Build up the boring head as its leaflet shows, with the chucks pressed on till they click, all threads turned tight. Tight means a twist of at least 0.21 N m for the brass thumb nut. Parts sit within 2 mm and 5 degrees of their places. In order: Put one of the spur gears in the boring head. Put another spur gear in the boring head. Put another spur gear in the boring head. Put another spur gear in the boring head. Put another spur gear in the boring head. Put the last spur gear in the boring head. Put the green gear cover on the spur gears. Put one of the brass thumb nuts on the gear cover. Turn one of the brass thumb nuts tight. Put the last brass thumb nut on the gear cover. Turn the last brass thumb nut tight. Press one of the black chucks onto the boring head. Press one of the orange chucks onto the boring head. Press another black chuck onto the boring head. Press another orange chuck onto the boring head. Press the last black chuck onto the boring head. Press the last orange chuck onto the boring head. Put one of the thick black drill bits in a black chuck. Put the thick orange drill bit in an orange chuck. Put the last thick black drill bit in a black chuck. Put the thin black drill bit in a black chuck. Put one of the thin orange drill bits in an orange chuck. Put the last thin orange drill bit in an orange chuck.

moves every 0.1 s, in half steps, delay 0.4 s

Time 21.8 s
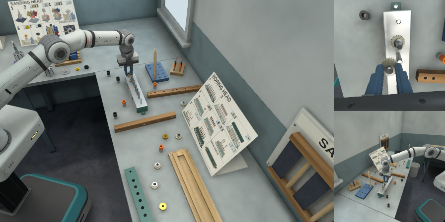C547 R458722529500600500592501539020e395645464

hold
R500502500
R500510500500498500500
R500520502
R500522502500498500500
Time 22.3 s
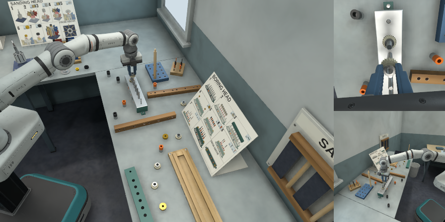C547 R460723530500600500592500539020e396650464

R500520502
R500522500
R500532500
R500540500
R500542500
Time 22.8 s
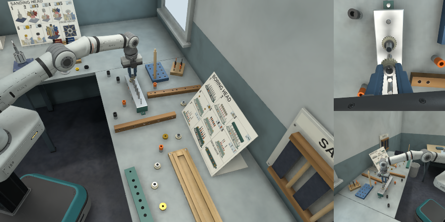C547 R460727530500600500592500540020e397652465

R500538500
R500532500
R500518500
R500506500
hold
